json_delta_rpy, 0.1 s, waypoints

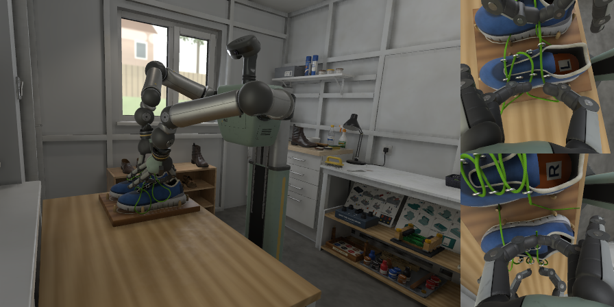R 483 -65 929, -16 3 -99, -98 10 16, 0, tips 0 -8 131, 23 88 140, 0 6 133, -23 81 144. L 504 33 913, -13 -56 -82, -97 24 -2, 16, tips 0 18 129, 23 -102 130, 0 -16 130, -23 -99 132. Base. Camera 876 1026 1216, -58 -80 -17, -82 58 5

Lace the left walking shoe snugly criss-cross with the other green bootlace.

{"right": {"position": {"x": -23.1, "y": -83.8, "z": 23.3}, "rotation": {"roll": -7.0, "pitch": -3.6, "yaw": -3.1}, "thumb": {"thumb_x": 0.0, "thumb_y": 10.6, "thumb_z": -7.5}, "index": {"index_x": 0.0, "index_y": 0.5, "index_z": -0.1}, "middle": {"middle_x": 0.0, "middle_y": -17.7, "middle_z": -12.8}, "ring": {"ring_x": 0.0, "ring_y": -1.3, "ring_z": 0.4}}, "left": {"position": {"x": -0.9, "y": -0.3, "z": 0.8}, "grip": 0.12, "thumb": {"thumb_x": 0.0, "thumb_y": -1.0, "thumb_z": 0.0}, "index": {"index_x": 0.0, "index_y": -0.5, "index_z": -0.4}, "middle": {"middle_x": 0.0, "middle_y": -0.1, "middle_z": 0.1}, "ring": {"ring_x": 0.0, "ring_y": -4.2, "ring_z": -4.0}}}
